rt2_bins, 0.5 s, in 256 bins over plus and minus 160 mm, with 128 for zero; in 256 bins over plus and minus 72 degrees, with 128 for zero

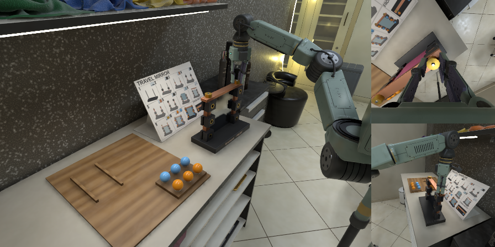R 719 -302 254, -1 -1 -100, -69 -73 1, 27. Base. Camera 295 705 625, 50 -71 -50, -81 -59 1

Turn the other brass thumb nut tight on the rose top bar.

0 128 127 129 127 128 52 229 128 128 128
